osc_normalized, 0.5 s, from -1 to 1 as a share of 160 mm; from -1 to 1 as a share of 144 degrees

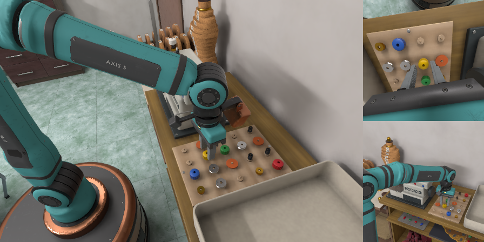R 531 -301 38, 0 0 -100, 12 99 0, 35. Camera 300 -634 530, 32 67 -67, 87 -49 -8

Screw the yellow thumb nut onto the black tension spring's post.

[-0.002, 0.004, -0.073, 0.000, 0.000, 0.000, 0.36]
